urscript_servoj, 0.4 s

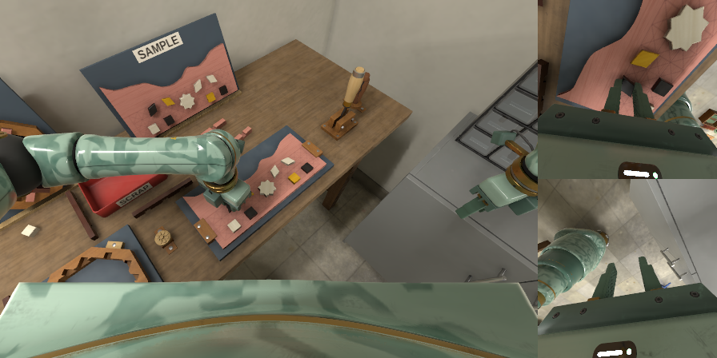R joints 86 90 -108 121 100 -82 39, 302 -431 113, -1 0 -100, 30 -95 -1, 38. L joints 64 30 -94 110 88 -99 79, 348 96 38, 1 0 -100, -56 -83 -1, 20. Torso joints 425. Base. Head 0 60. Camera 105 0 585, 50 0 -87, 0 -100 0
servoj([1.4972, 1.5732, -1.8777, 2.1087, 1.7523, -1.4268, 0.6780]) # right
rq_move(167) # right
servoj([1.1096, 0.5273, -1.6389, 1.9235, 1.5431, -1.7202, 1.3810]) # left
rq_move(210) # left
set_torso([0.425])
set_base([0.000, 0.000, 0.0000])
set_head([0.0003, 1.0513])

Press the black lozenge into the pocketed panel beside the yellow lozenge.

servoj([1.4970, 1.5736, -1.8781, 2.1092, 1.7515, -1.4263, 0.6782]) # right
rq_move(165) # right
servoj([1.1081, 0.5271, -1.6385, 1.9227, 1.5409, -1.7190, 1.3799]) # left
rq_move(175) # left
set_base([0.000, 0.000, 0.0001])
